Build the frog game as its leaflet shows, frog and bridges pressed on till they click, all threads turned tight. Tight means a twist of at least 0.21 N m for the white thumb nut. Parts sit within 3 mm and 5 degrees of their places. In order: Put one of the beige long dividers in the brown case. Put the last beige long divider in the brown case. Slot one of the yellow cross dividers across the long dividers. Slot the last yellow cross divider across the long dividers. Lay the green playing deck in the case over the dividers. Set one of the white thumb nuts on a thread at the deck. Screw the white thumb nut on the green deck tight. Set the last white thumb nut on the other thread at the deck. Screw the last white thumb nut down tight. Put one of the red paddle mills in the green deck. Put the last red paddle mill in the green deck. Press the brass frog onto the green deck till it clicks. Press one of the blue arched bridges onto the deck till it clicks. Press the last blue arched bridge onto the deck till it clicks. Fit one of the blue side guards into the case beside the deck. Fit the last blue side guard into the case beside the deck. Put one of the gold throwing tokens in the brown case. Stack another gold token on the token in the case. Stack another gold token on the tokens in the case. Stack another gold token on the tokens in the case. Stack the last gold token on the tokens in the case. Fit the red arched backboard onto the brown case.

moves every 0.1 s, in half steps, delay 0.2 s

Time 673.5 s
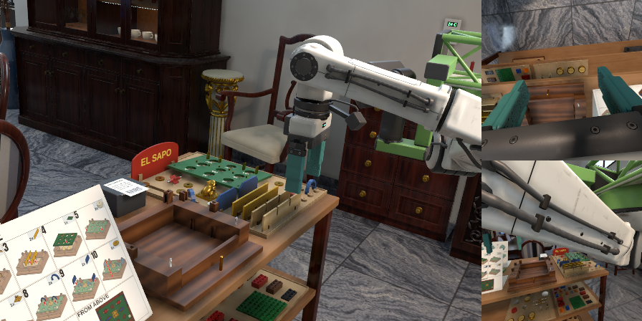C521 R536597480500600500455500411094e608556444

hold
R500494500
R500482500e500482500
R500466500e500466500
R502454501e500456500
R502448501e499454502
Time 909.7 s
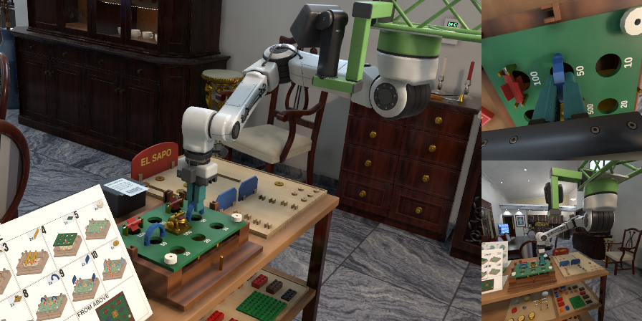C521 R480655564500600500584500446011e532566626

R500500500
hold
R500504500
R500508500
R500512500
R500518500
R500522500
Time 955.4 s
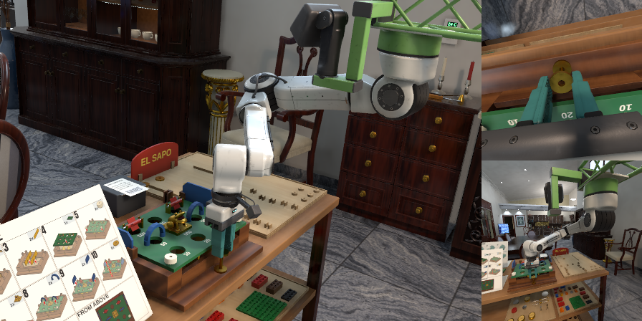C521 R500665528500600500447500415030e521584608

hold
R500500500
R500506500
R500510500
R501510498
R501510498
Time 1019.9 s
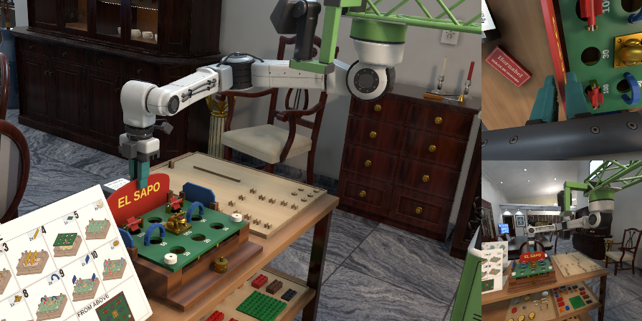C521 R443641564500600500584500447020e502575626

hold
hold
R501474498
R503446499500500500530
R511426504e500458512
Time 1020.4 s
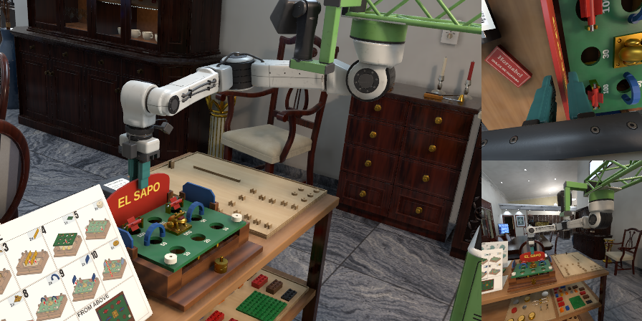C521 R443639564500600500585500447020e502574627

R524420507e505450524
R546424512
R564438516
R566450517
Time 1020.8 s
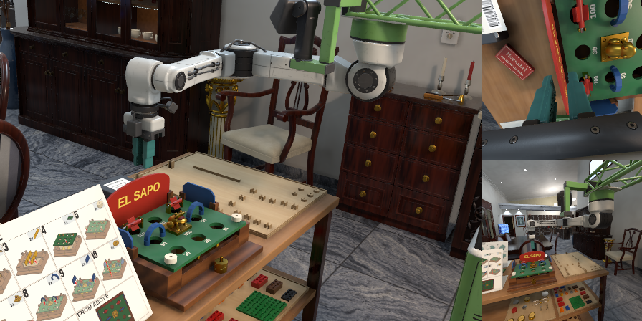C521 R449623565499600500585500447026e503565632

R558462512
R542474511
R528482507
R516492504
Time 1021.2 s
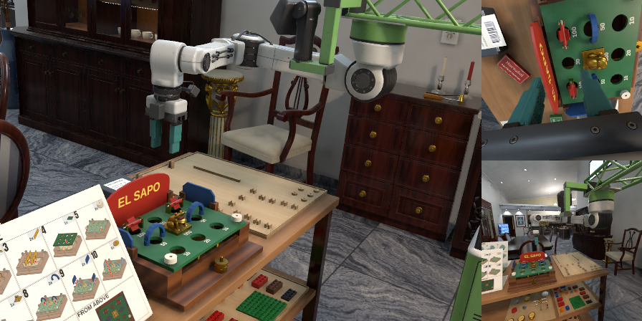C521 R461615568499600500585501447050e507560640

hold
hold
hold
hold
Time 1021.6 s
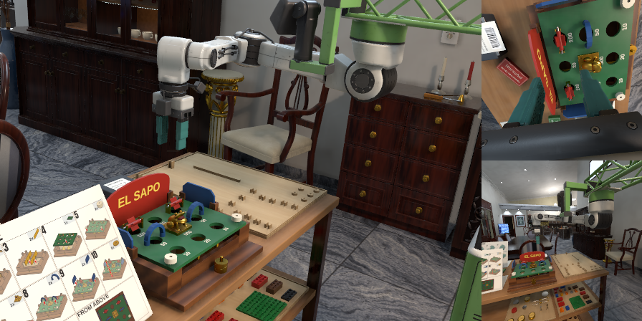C521 R463614568500600500584500446050e508560641

hold
hold
hold
hold
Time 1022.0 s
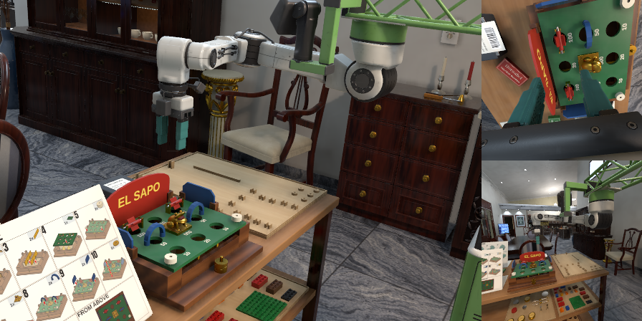C521 R463614568500600500585500447050e508560641

hold
hold
hold
hold
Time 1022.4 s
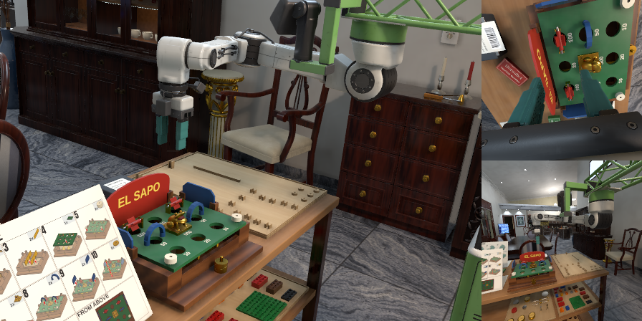C521 R463614568500600500585500447050e508560641

done
